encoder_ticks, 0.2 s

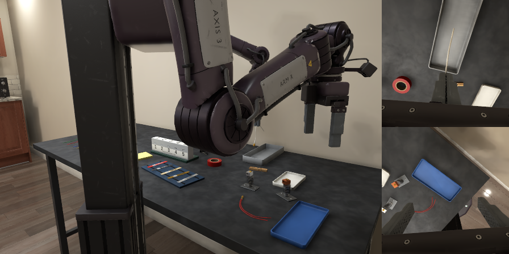R joints 5 -2 -39 109 3 -114 36, 376 12 254, 0 0 -100, 0 -100 0, 110. L joints 17 80 -41 83 -66 -6 146, 365 536 172, 0 -1 -100, 86 -51 0, 1. Torso joints 932. Base. Camera 80 -565 406, 0 98 -21, 100 0 -3
2100,2022,1608,3289,2078,751,2461,110,2241,2963,1585,2992,1301,1978,3707,1,932,0,0,2048

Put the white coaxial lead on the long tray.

2100,2022,1608,3289,2078,751,2461,110,2241,2964,1585,2992,1302,1979,3707,0,932,0,0,2048
